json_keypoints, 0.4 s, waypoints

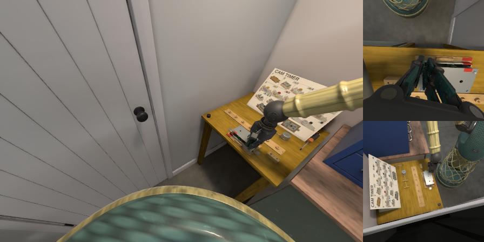R 545 -290 870, 0 0 -100, 89 45 0, 8. Camera 130 13 1414, 69 12 -72, 17 -98 0
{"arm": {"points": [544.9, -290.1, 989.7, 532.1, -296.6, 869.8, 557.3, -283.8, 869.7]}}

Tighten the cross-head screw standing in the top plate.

{"arm": {"points": [552.8, -288.6, 989.4, 538.6, -287.2, 869.5, 566.6, -289.5, 869.4]}}
